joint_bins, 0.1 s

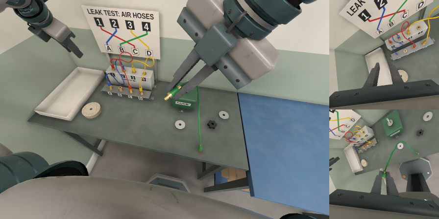R joints 101 16 -52 136 -73 93 156, 329 31 1192, 11 42 -90, -48 -77 -42, 14. L joints 122 77 -100 127 -102 95 30, 529 473 1121, 45 24 -86, -22 -91 -36, 34. Torso joints 687. Camera 125 16 1401, 57 12 -82, 20 -98 0

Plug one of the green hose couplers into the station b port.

129 118 125 122 117 125 118 0 128 128 128 128 128 128 128 67 128
